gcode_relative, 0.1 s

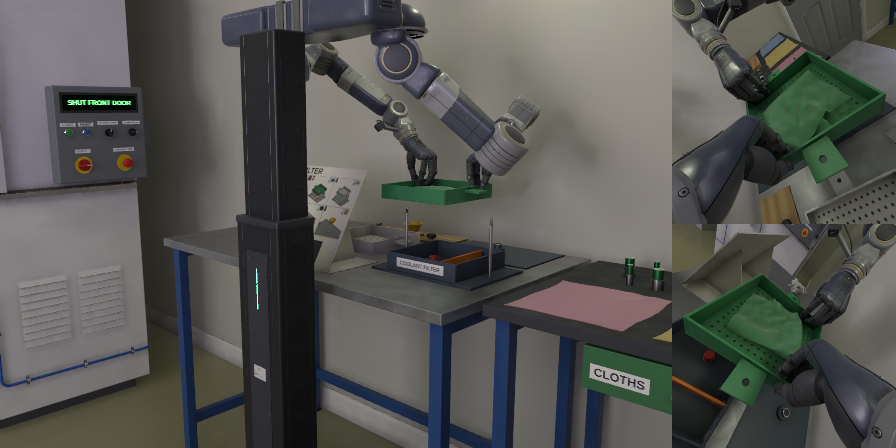R 449 -185 1068, -2 0 -100, -1 100 0, 0, tips 15 40 124, 22 53 125, 3 53 125, -12 53 122, -28 52 110. L 449 28 1069, -3 0 -100, 0 100 0, 0, tips 15 -39 124, 21 -51 126, 1 -52 125, -13 -52 121, -28 -51 110. Base. Camera -994 -1153 1270, 67 72 -17, 73 -68 -1

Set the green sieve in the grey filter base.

T1 G91 G1 X-2.2 Y-13.2 Z-0.1
T2 G91 G1 X-2.3 Y-13.2 Z-0.2 A0.0 B0.0 C0.0 S0.3
